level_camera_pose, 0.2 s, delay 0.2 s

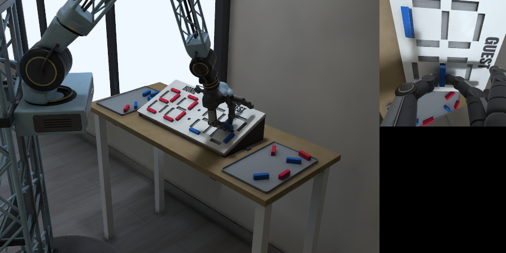R 145 725 1569, 34 91 22, 67 -40 62, 10, tips 0 -19 176, 30 111 168, 0 15 178, -30 111 167. Base. Camera 822, 0 43 90, 100 -1 0
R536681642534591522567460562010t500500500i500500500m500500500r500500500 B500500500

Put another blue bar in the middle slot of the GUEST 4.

R537683643535591522567459562000t500503498i500500499m500495498
